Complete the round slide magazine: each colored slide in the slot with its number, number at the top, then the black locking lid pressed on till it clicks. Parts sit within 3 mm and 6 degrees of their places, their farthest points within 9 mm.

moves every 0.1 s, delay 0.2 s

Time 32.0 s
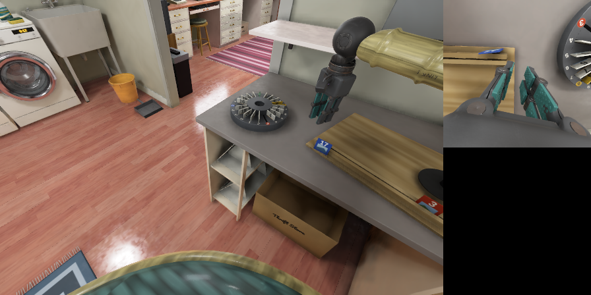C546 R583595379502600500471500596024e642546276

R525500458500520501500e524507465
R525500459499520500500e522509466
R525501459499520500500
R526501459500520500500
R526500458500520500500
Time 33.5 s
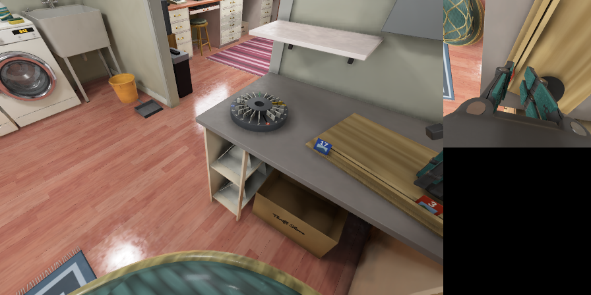C545 R624596313501600500574499568024e669549203

R507511486500506500500
R503511494500503500500
R501508498
R499505500
hold
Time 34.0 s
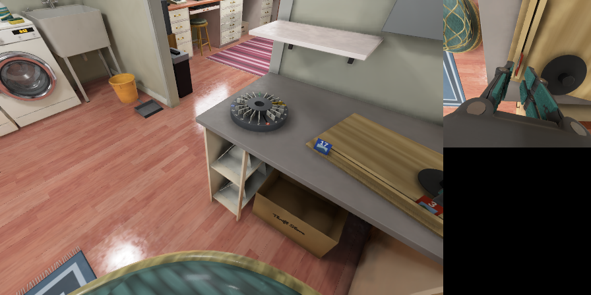C545 R630600305501600500583499556024e670553189

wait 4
R498499500
hold
R499500500
hold
hold
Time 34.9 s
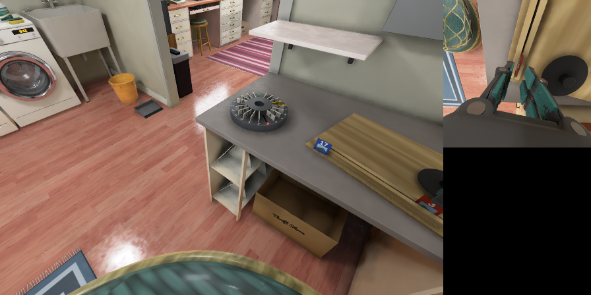C545 R629600305501600500583499556024e670553190

R499502499
R500506499
R500511499
R499513500
R499511500
R499508499
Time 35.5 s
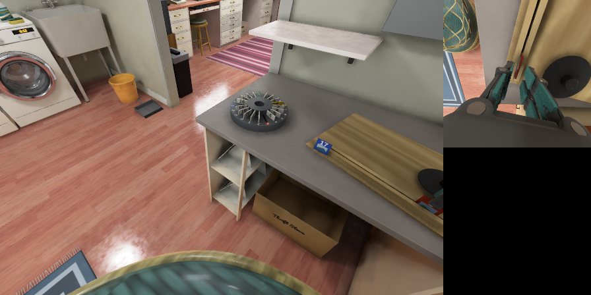C545 R630603305501600500583499556024e670554190

hold
hold
R499500500500500500476
hold
hold
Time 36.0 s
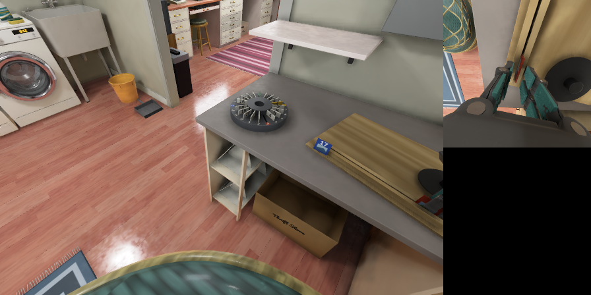C545 R630607305501600500583499556024e670555189

hold
hold
hold
R499499499
R499495499
R499489499
